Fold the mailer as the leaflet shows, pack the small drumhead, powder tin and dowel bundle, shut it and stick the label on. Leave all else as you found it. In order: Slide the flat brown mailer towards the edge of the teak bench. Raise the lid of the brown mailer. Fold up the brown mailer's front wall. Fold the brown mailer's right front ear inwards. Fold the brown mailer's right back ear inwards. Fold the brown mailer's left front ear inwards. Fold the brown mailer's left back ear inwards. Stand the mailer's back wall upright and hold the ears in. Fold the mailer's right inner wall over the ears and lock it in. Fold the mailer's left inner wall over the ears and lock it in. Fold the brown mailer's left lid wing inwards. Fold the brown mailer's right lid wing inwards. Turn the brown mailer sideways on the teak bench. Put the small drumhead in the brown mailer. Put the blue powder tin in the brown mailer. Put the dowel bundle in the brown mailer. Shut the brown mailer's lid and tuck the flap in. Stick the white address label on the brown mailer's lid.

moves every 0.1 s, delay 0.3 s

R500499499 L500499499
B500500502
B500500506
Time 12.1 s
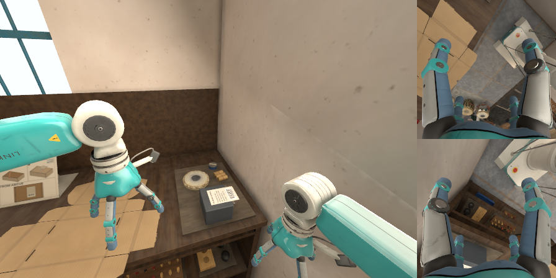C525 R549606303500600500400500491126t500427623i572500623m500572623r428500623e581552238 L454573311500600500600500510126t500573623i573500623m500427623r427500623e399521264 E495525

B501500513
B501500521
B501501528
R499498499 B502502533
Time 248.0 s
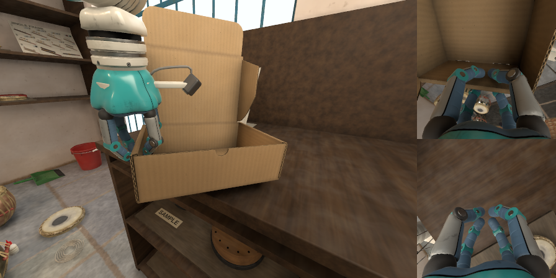C521 R604508311482590539591531472013t500487623i513500623m500513623r487500623e642440226 L473525307494598517589513456011t500512622i513500622m500488622r488500623e405461287 E495521

Li477504485m501520488r522504486
Li477504485m501520488r522504486
Li477504485m501519488r522504486
Li477504485m501519488r522504486
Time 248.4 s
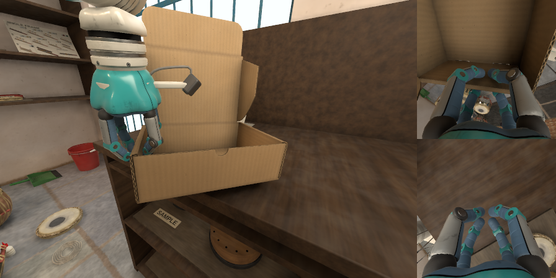C520 R604508311482590539591531472013t500487623i513500623m500513623r487500623e642440226 L472525307494598517589513456011t500512622i513500622m500488622r488500623e405461288 E495521

Li477504485m501519488r522504486
Li477504485m501519488r522504486
Rt500499500i501500500m500501500 Li477504485m501519488r522505486 B500500500
Rt500485505i514500505m500514505r486500505 Li477504485m501519488r522505486
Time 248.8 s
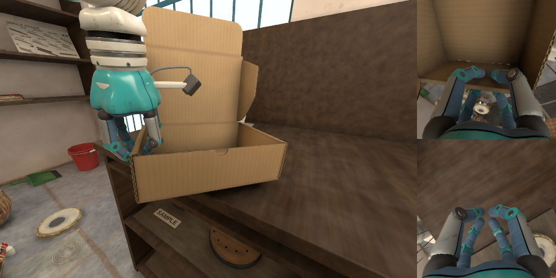C520 R604508311482590539591531472013t500487623i513500623m500513623r487500623e642440226 L472525307494598517589513456011t500512622i513500622m500488622r488500623e405461288 E495521

Rt500454504i547500504m500547504r453500504 Li477504485m501519488r522505486
Rt500430491i572500490m500572490r428500490 Li477504485m501519488r522505486
Rt500429473i572500475m500575472r426500472 Li477504485m501519488r522505486
Rt500454472i551500470m500551470r449500470 Li477505485m501519488r522505486
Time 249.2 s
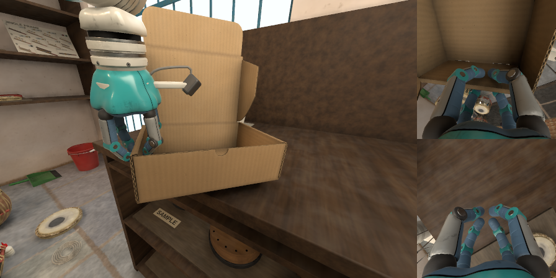C520 R604508311482590539591531472030t500478627i521500626m500521626r479500626e642440227 L472525307494598517589513456011t500512622i513500622m500488622r488500623e405461288 E495521

Rt500477480 Li477505485m501519488r522505486
Li477505485m501519488r522505486
R500499500 Li477505485m501519488r522505486
Rt500500499i500500501m500498503r501500501 L502498499500498500500i477505485m501519488r522505486
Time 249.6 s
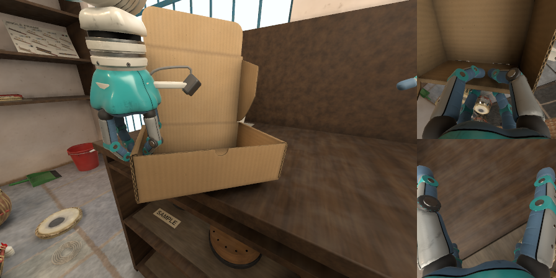C520 R604508311482590539591531472126t500404608i599500606m500600605r401500606e642440227 L472525307494598517589513456011t500512622i513500622m500488622r488500623e405461288 E495521

Rt500511509i491500508m500489509r510500508 L516499500500490500500i477505484m501519488r522505486
Rt500511509i489500509m500488510r510500508 L533500502501482500500i477505484m501519488r521505486
Rt500504502i495500504m500495504r506500504 L542499504501478500500i477505484m501519488r521505486
Ri495500503m500496502r500500499 L544499505501477500500i477505484m501519488r521505486
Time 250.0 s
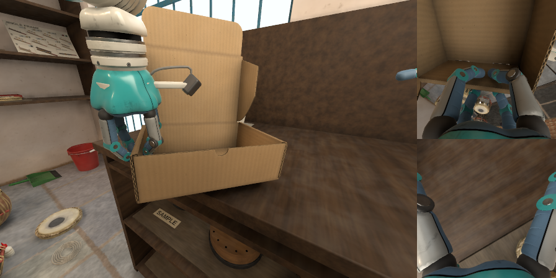C520 R604508311482590539591531472126t500398603i602500603m500602603r399500604e642441227 L473525307494598516590513458011t500512622i513500622m500488622r488500623e408462289 E495521

R499498499t500498496 L544500506501477499500i477505484m501519488r522505486
Rt500493494i497500502m500497502r488500489 L545501507501477499500i477505484m501519488r522505486
Rt500501501i489500507m500489507r498500498 L540505507501480500500i477505484m501519488r522505486
Rt500501500i500500499m500501500r494500494 L533510506501484500500i477505484m501519488r521505486
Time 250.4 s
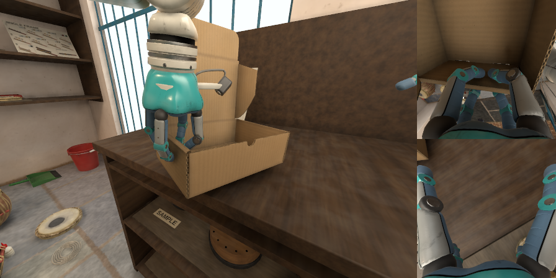C520 R604508311482590539591531472126t500407610i592500611m500592611r410500614e642441227 L491525309489598514599513489011t500512622i513500622m500488622r488500622e429463293 E495521

Rt500502500i502500498r505500502 L518515504501491499500i477505484m501519488r521505486
Rt500501500r501500500 L506518501i477505484m501519488r521505486
Rt500502502m500502498r504500502 L500515500t500484490i477505484m501519488r522505486
Rt500505503i494500504m500494503r504500503 L500511499i477505484m501519488r521505486
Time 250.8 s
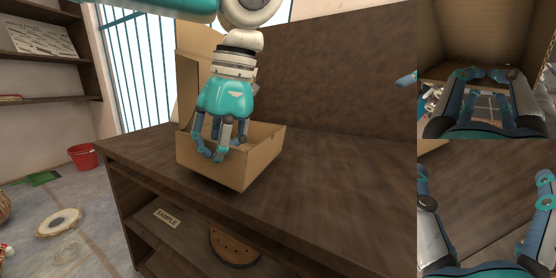C520 R604508311482590539591531472126t500407610i586500615m500586615r405500610e642441227 L506528312485598510598513515011t500512622i513500622m500488622r488500622e443466293 E495521

Rt500502502i501500500m500500499r502500501 Li477505484m501519488r521505486
Ri502500499 L500501499t500485491i478505485m501519488r521505486
Rm500503498 Li478505485m501519488r522505486
Li478505485m501519488r522505486
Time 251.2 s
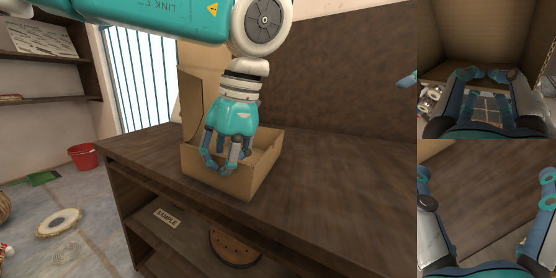C520 R604508311482590539591531472126t500409611i589500613m500589613r409500611e642441227 L507535312486598510598512517011t500512622i512500622m500488622r488500622e445470293 E495521

L500501499499500501500t500489494i482502490m501515492r517502491
L500499499t500496498i494501497m500505497r506501497
R501499499 L500497499t500501500i501500500m500499500r499500500
L500495499t500502500i502500500m500498500r498500500
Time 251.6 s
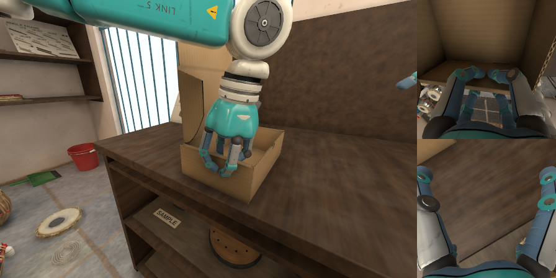C520 R604508311482590539591531472126t500410612i590500612m500590612r410500612e642441227 L507535313486598511598512517011t500512622i512500622m500488622r488500622e445470293 E495521

L500492500t500503500i503500500m500497500r497500500
L499482503t500504500i504500500m500496500r496500500
L497472505501501499500t500513500i513500500m500487500r486500500
L493470500503502495500t500517500i518500500m500482500r481500500
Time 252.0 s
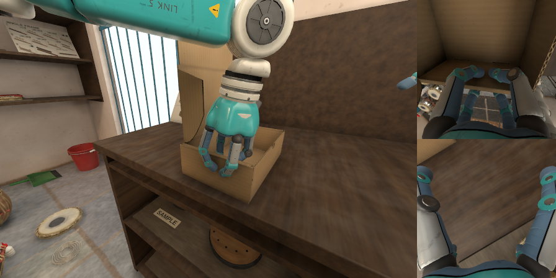C520 R604508311482590539591531472126t500410612i590500612m500590612r410500612e642440226 L507534312485598510598513517015t500514623i514500623m500486623r486500623e446470293 E495521

L488474491506503490500i514500500m500486500r486500500
L484481481509505485500
L481487474511505482500
L479490470512505480500
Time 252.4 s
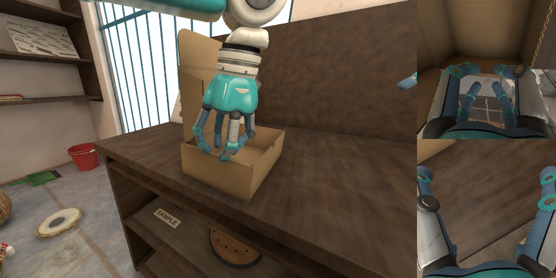C520 R604508311482590539591531472126t500410612i590500612m500590612r410500612e642440226 L505524313490599513599508515044t500529623i528500623m500472623r471500623e438463293 E495521

L478491471512506480500
L476492478510510483500
L474494487507514488500
L472497498503519493500
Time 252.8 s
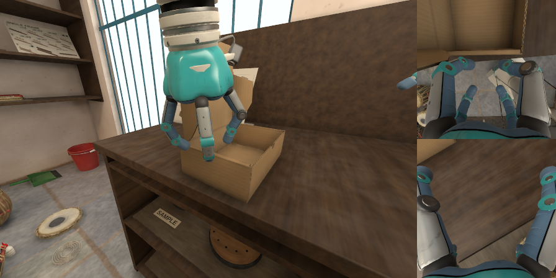C520 R604508311482590539591531472126t500410612i590500612m500590612r410500612e642440226 L498518303518594530598479507053t500533623i533500623m500467623r467500623e414463291 E495521

L470498507500523498500
L468499512500525500500
L468499514500526499500
L468499514500526499500
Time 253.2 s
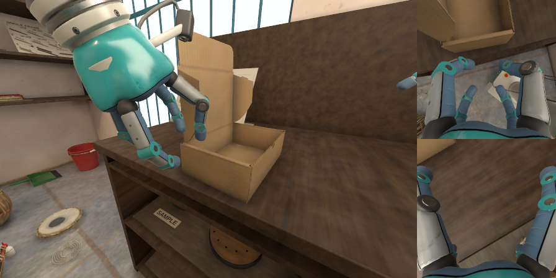C520 R604508311482590539591531472126t500410612i590500612m500590612r410500612e642440227 L487517299540586531592464482053t500533623i533500623m500467623r467500623e392465281 E495521

L470499513500524499500e480501482
L482499508500515500500
L494499503
hold
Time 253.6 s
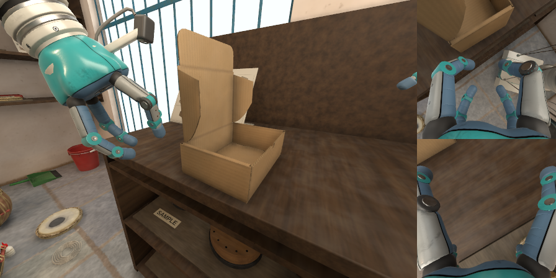C520 R604508311482590539591531472126t500410612i590500612m500590612r410500612e642440227 L475516304548586517581464454053t500533623i533500623m500467623r467500623e381466273 E495521

hold
R500498499 L500498499
R500493499e499490501 L500493499e499508500
R500484499e497479501 L500484499501500500500e499512499
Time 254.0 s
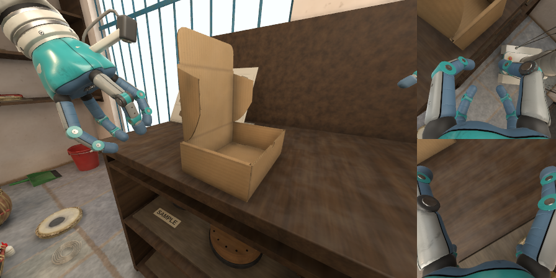C520 R604507311482590539591531472126t500410612i590500612m500590612r410500612e642440226 L470516306550586510574464443053t500533623i533500623m500467623r467500623e378465270 E495521

R500478499e497474500 L500478499e500509499
R500478499e498475500 L500478499e502506499
R500482500e499478501 L501482500e503505499
R500490500e499485502 L500490500e503509499
